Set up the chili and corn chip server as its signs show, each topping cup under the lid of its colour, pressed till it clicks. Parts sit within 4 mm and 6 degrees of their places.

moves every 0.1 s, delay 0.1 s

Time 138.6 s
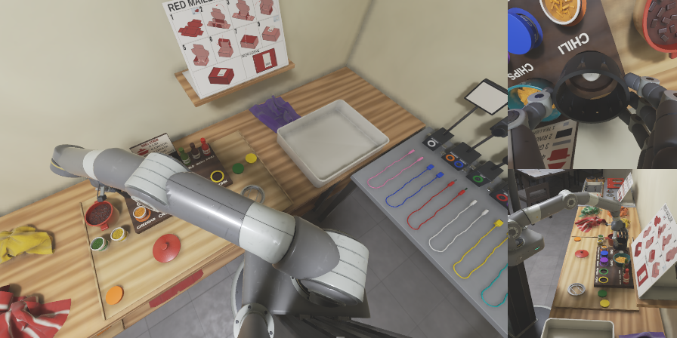C560 R367700354499597524400500495104t500434676i530553678m500561678r470554678e454599301

R500518506501502500500
R500513502
R500506499
hold
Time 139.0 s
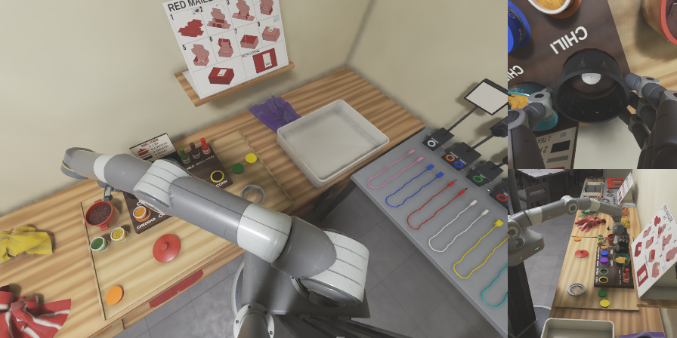C560 R368706355500597525400500497104t500434676i530553678m500561678r470554678e453606302

R500499500
hold
hold
R501501500
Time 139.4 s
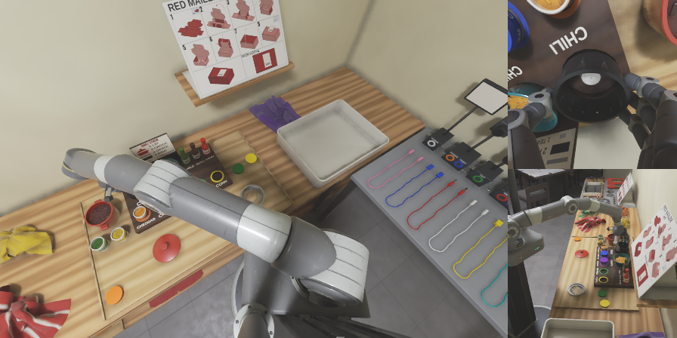C560 R367707355499597525400500497104t500434676i530553678m500561678r470554678e453606301

R502504499
R501507499
R500508500
R500508500
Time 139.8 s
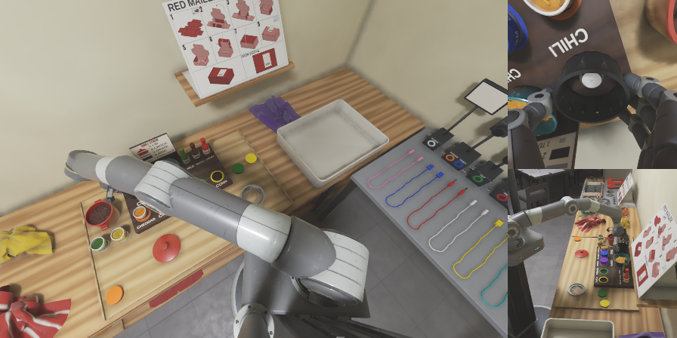C560 R368709355499597525400500497104t500434676i530553678m500561678r470554678e453608301

R501507500
R501505500
R500503500
hold
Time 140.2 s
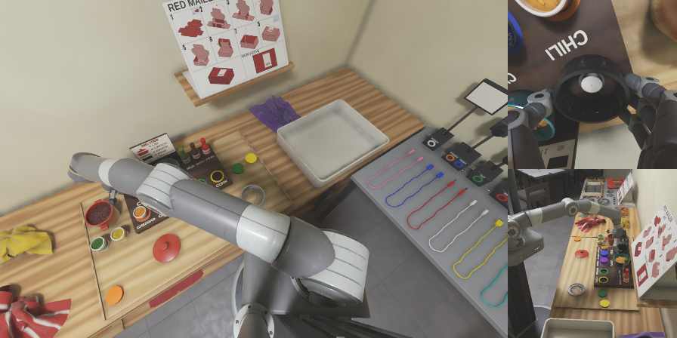C560 R368712355499597525400500497104t500434676i530553678m500561678r470554678e453610302

R500500499
R500500499499500500500
hold
R501500500
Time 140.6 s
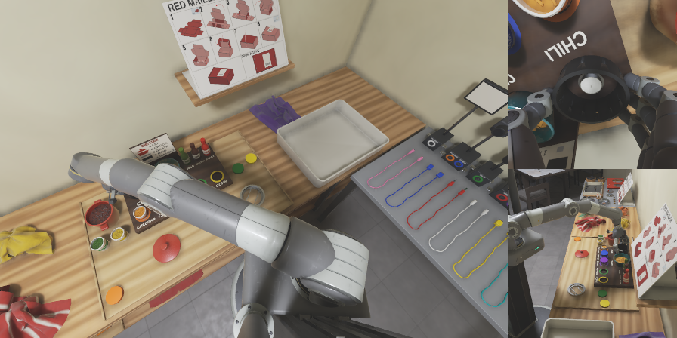C560 R368712355499597524400500497104t500434676i530553678m500561678r470554678e453610302

hold
Rt500510501i500494500m500496500r500494500
Rt500503500i500498500m500499500r500498500
Rt500499500i500501500m500501500r500501500
R500499500t500498500i500502500m500502500r500502500
Rt500497500i500504500m500504500r500504500
Rt500496500i500505500m500505500r500505500
